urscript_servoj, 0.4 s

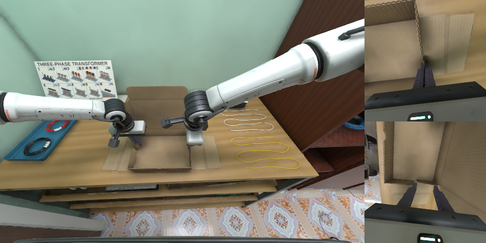R joints 113 13 -122 110 -99 58 6, 458 -34 100, 34 2 -94, 94 4 34, 56. L joints 97 43 -120 105 -102 60 -112, 482 214 17, 18 1 -98, -4 100 0, 2. Torso joints 400. Base. Head 0 47. Camera 147 -1 529, 68 0 -73, 0 -100 0
servoj([1.9732, 0.2228, -2.1373, 1.9160, -1.7224, 1.0176, 0.1063]) # right
rq_move(143) # right
servoj([1.6855, 0.7471, -2.0970, 1.8249, -1.7855, 1.0405, -1.9501]) # left
rq_move(250) # left
set_torso([0.400])
set_base([0.000, 0.000, 0.0000])
set_head([0.0014, 0.8215])

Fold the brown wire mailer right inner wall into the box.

servoj([1.9618, 0.2141, -2.1549, 2.0078, -1.7223, 1.0058, 0.1890]) # right
servoj([1.6662, 0.7392, -2.1040, 1.8037, -1.7886, 1.0273, -1.9526]) # left
rq_move(255) # left
set_torso([0.399])
set_base([0.000, 0.000, -0.0001])
set_head([0.0018, 0.8193])
